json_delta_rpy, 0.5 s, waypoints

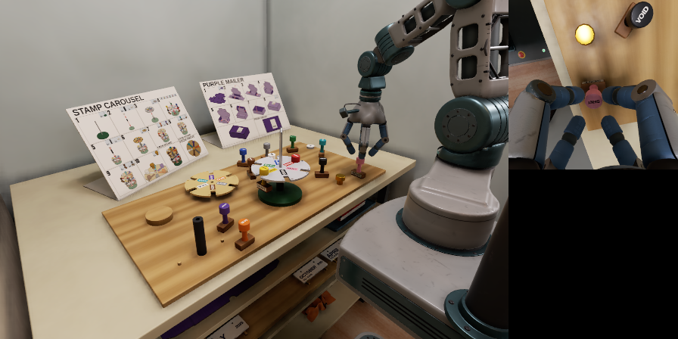R 394 -237 105, 0 0 -100, 57 -82 0, 38, tips 0 -29 158, 29 0 158, 0 29 158, -29 0 158. Base. Camera -85 543 452, 73 -53 -43, -60 -80 -2

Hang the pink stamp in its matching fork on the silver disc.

{"arm": {"position": {"x": 1.0, "y": -0.1, "z": -25.0}, "rotation": {"roll": -0.1, "pitch": 0.1, "yaw": 0.0}, "thumb": {"thumb_x": 0.0, "thumb_y": -0.2, "thumb_z": -0.4}, "index": {"index_x": 0.1, "index_y": 0.0, "index_z": 0.4}, "middle": {"middle_x": 0.0, "middle_y": -0.1, "middle_z": 0.0}, "ring": {"ring_x": -0.8, "ring_y": 0.0, "ring_z": -0.4}}}
